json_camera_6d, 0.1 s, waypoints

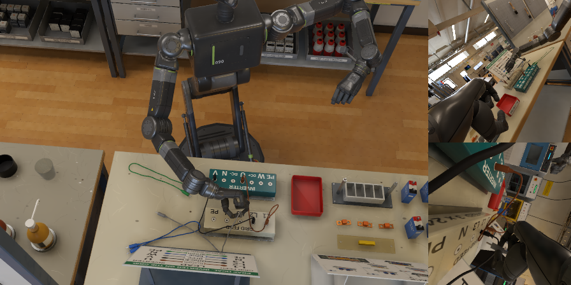R 104 272 1716, 46 88 -7, 86 -43 27, 1, tips 19 34 107, 19 56 108, 6 45 62, -10 43 55, -22 42 50. L 473 -154 1828, -28 75 59, 58 -36 73, 10, tips 17 -29 106, 17 -65 108, 6 -43 74, -10 -40 66, -21 -39 60. Base. Camera 1716, 1 -53 -85
{"right": {"position": [0.104, 0.272, 1.716], "rotation": [-0.206, 0.182, 0.961, 0.861, -0.432, 0.267], "gripper": 0.001, "thumb": [0.019, 0.034, 0.107], "index": [0.019, 0.056, 0.108], "middle": [0.006, 0.045, 0.062], "ring": [-0.010, 0.043, 0.055], "little": [-0.022, 0.042, 0.050]}, "left": {"position": [0.473, -0.154, 1.828], "rotation": [-0.767, -0.550, 0.330, 0.575, -0.361, 0.734], "gripper": 0.010, "thumb": [0.017, -0.029, 0.106], "index": [0.017, -0.065, 0.108], "middle": [0.006, -0.043, 0.074], "ring": [-0.010, -0.040, 0.066], "little": [-0.021, -0.039, 0.060]}, "base": [0.000, 0.000, 0.000]}

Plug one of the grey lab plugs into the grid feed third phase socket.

{"right": {"position": [0.104, 0.276, 1.724], "rotation": [-0.207, 0.181, 0.961, 0.861, -0.432, 0.267], "gripper": 0.000, "thumb": [0.020, 0.042, 0.103], "index": [0.021, 0.048, 0.104], "middle": [0.006, 0.045, 0.062], "ring": [-0.010, 0.044, 0.056], "little": [-0.022, 0.042, 0.050]}, "left": {"position": [0.473, -0.154, 1.828], "rotation": [-0.769, -0.547, 0.330, 0.574, -0.366, 0.732], "gripper": 0.012, "thumb": [0.017, -0.029, 0.106], "index": [0.018, -0.065, 0.108], "middle": [0.006, -0.043, 0.073], "ring": [-0.010, -0.040, 0.066], "little": [-0.021, -0.039, 0.059]}, "base": [0.000, 0.000, 0.001]}
